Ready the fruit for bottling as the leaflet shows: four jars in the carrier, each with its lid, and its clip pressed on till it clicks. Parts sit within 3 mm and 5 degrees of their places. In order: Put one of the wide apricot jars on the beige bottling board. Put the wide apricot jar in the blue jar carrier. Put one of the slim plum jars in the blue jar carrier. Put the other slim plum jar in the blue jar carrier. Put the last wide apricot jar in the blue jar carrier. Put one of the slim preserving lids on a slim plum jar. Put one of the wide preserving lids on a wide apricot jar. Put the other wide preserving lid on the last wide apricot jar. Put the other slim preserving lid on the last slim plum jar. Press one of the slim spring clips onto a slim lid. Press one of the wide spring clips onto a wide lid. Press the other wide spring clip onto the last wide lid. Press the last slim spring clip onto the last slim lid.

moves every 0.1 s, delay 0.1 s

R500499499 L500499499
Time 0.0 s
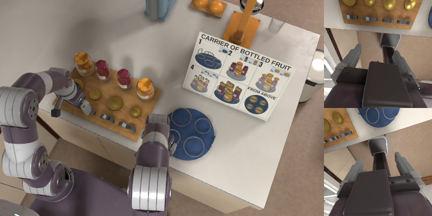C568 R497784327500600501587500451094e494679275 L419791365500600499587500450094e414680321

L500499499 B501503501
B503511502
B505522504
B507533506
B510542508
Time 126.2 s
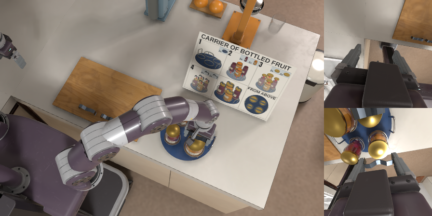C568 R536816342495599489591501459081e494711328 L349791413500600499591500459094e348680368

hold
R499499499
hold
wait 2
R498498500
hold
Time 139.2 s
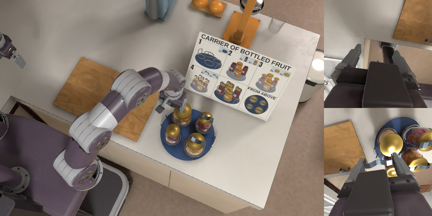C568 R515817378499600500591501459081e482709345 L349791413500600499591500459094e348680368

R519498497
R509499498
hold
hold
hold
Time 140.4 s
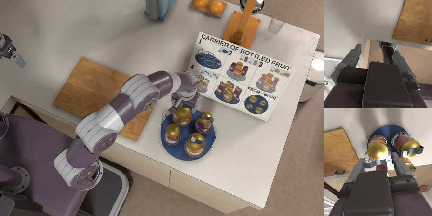C568 R523816377500600500591500459081e484711344 L349791413500600499591500459094e348680368

R499509499
R499515499
R499518500
R499518500
R499515499
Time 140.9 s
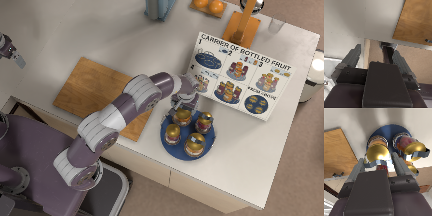C568 R523824377500600500591500459081e486717346 L349791413500600499591500459094e348680368

R499514499
R499513499
R499511499
R499512500
hold
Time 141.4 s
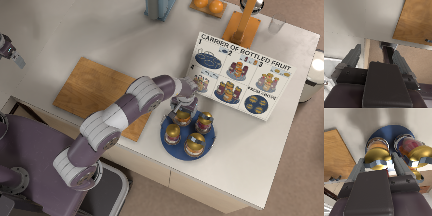C568 R523829377501600500591499459081e488721348 L348791413500600499591500459094e348680368

hold
R499508499
R499503499
R499499500
R499495500
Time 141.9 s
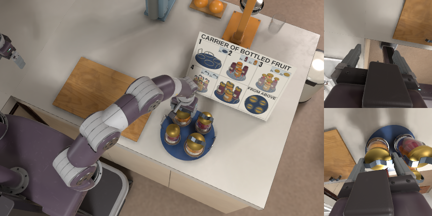C568 R523829377500600500591500459081e487720347 L349791413500600499591500459094e348681368

R498494499
hold
R499495499
hold
hold
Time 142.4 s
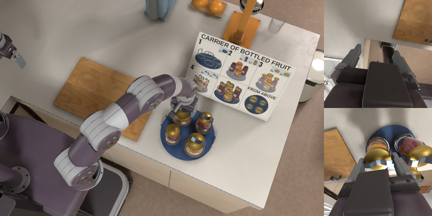C568 R523828377500600500591500459081e487719347 L349791413499600499591500459094e348680368

R499499500
R499501500500500500513
R499500499
hold
hold
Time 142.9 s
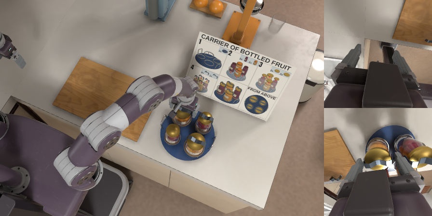C568 R523829377500600500591500459094e487720347 L349791413500600499591500459094e348680368

hold
R499500499
hold
hold
hold
R499493499
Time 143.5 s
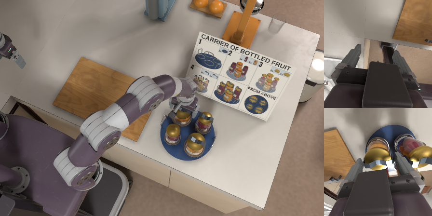C568 R523829377500600500591500459094e487720347 L349791413500600499591500459094e348680368

R499486499
R497475500
R494466500
R484468499
R472477499500499501484
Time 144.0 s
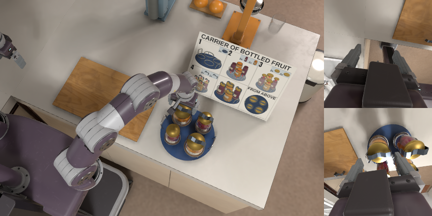C568 R519816377501600501591500459094e482709344 L349791413499600499591500459094e348680368

R460492499499500501500
R452504499
R449510499498500501500
R448513499
R448516498498500502500
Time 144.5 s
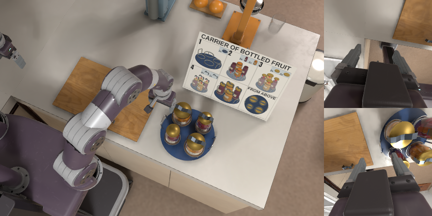C568 R494818377500600499591499459078e470703347 L349791413499600499591500459094e348681368

R449517498498500502500
R450519498498499502500
R450520498
R450520498498500501500
R450520498
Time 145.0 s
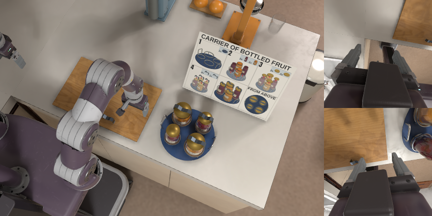C568 R467828376498600494591499460078e457707356 L349791413499600499591500459094e348680368

R450520499499500502500
R451520498
R455518499500500501500
R462516498
R473511499
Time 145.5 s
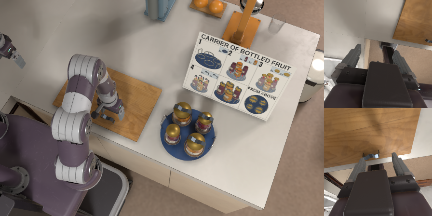C568 R442839376498600493591499460078e442714364 L348791413500600499591500459094e348680368

R484506499
R493502499
R498501499
hold
R500499499
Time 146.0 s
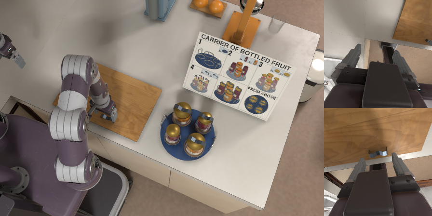C568 R438841376497600493592500460078e438716364 L348791413500600499591500459094e348681368

R500499499
R500503499
R501507500
R501513500
R501518499
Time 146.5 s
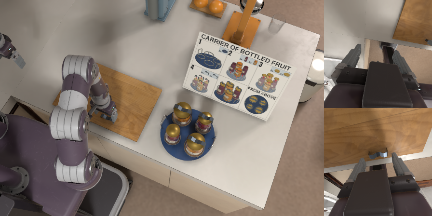C568 R438844376497600493591500460078e439719366 L348791413500600499591500459094e348681368

R500518498500499500500
R500515499
R500511499500500500500
R500507498
R500503499
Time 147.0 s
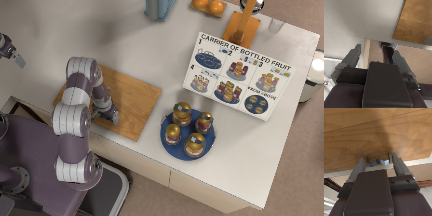C568 R438852376497600492592500460078e439726368 L348791413500600499591500459094e348680368

hold
hold
R501499499500500500460
R501499499500500500460
R500500499500500500460
R500500499500500500490
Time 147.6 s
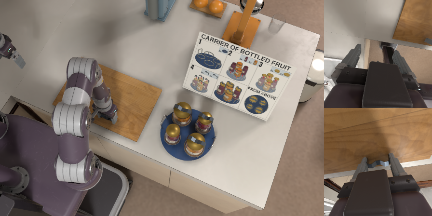C568 R438852376497600492592500460063e439727369 L348791413500600499591500459094e348681368

R500499499501500500490
R500499499501500500490
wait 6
R501500498
hold
hold
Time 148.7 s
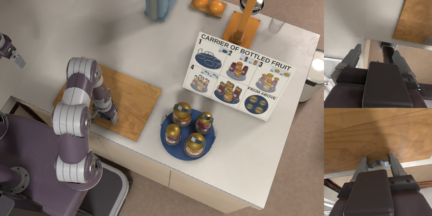C568 R438852376497600493592500460063e439727368 L348791413500600499591500459094e348680368

hold
R501494499
R502486498
R506475497
R512468495
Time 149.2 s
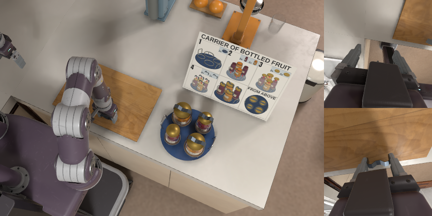C568 R439846376497600493592500460063e440721366 L348791413500600499591500459094e348681368

R524466492
R535468488499500500500
R542472486
R545475485
R546477484
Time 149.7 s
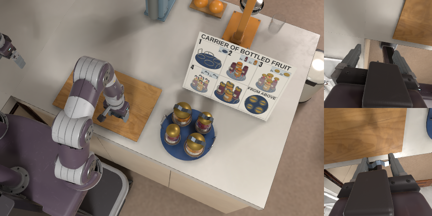C568 R458830370496600493592501460063e454706355 L349791413500600499591500459094e348681368

R546477485
R545478484
R546478484499501499500
R547478485
R548480485
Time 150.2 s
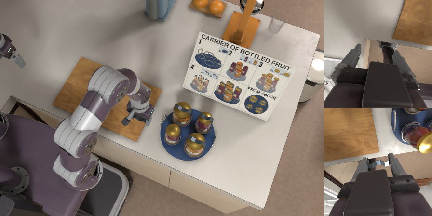C568 R483818362496600493591501459063e467698343 L349791413500600499591500459094e348681368

R548483484
R548485484500500500500
R545489485
R538493487
R527497490
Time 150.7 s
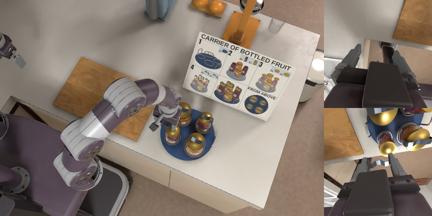C568 R508811355495600493591502459063e478698334 L349791413500600499591500459094e348681368

R517498494
R508499497
hold
R500499499500500499500
hold
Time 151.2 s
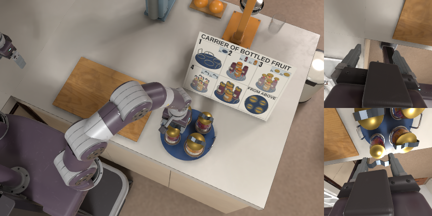C568 R513811353496600493591500459063e480699333 L349791413500600499591500459094e348681368

hold
hold
hold
R498499500
hold
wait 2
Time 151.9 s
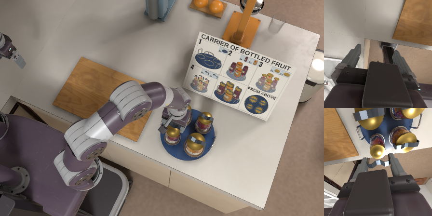C568 R512811354497600493591500459063e479699334 L349791413500600499591500459094e348681368

R499504499
R499509499
R498515499
R498519499
R499518499
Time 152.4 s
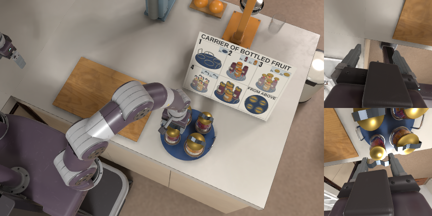C568 R512817354496600492591500459063e482703335 L349791413500600499591500459094e348681368

R499515499
R499514499
R499513499
R499511499
R499512499
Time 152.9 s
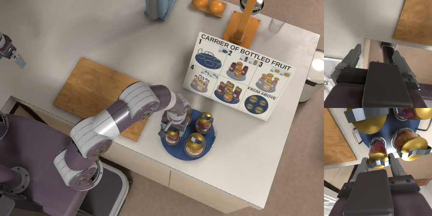C568 R512824354497600492591500459063e484708337 L348791413500600499591500459094e348680368

hold
hold
R499508499
R499503499
R499498499
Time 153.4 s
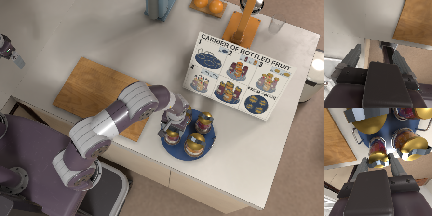C568 R512824354497600492591499459063e484708337 L348791413500600499591500459094e348681368

R499494499
hold
R499495499
hold
hold
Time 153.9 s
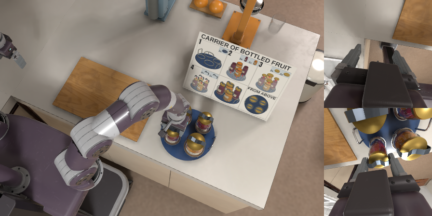C568 R512823353496600493591500459063e484707337 L349791413499600499591500459094e348680368

hold
R499497500
hold
R499497500
R499498500
R499501500
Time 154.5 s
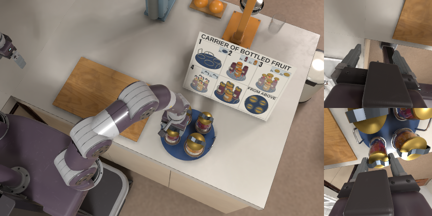C568 R512823354496600493591500459063e484707337 L349791413499600499591500459094e348680368

R499503499500501500515
hold
hold
hold
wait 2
R499494499
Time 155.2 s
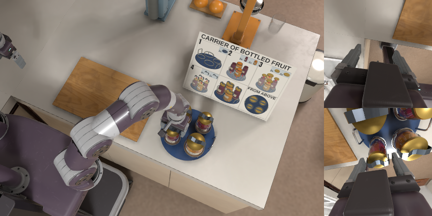C568 R512824354496600493591500458078e484708337 L349791413500600499591500459094e348681368

R499487499
R500476500
R502466501500500500516
R508459504502500499500
R515457508504500498500
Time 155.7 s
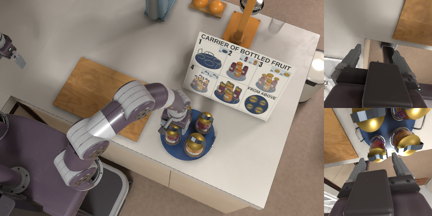C568 R513812354497600493591500458094e479698333 L349791413499600499591500459094e348681368

R520462510505500498500
R522470510504500499500
R518480508
R511489506501500499500
R505495503
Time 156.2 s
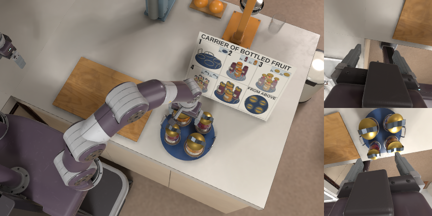C568 R523796360499600499591500458094e478695331 L349791413500600499591500459094e348681368

hold
hold
hold
hold
hold
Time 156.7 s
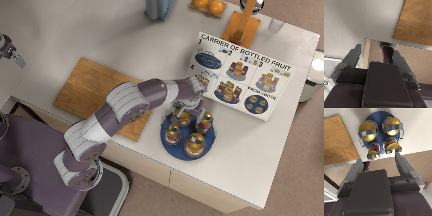C568 R524795360500600500591500459094e478695331 L349791413500600499591500459094e348681368

hold
hold
hold
hold
hold
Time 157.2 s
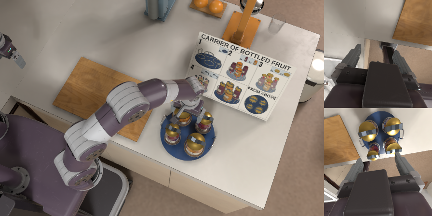C568 R524795360500600500591500459094e478695331 L349791413500600499591500459094e348681368

hold
hold
hold
hold
hold
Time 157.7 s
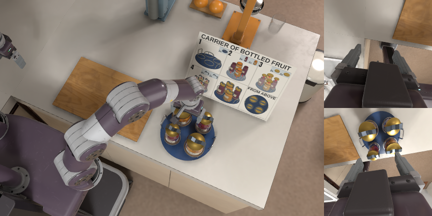C568 R524795360500600500591500459094e478695331 L349791413500600499591500459094e348681368

done
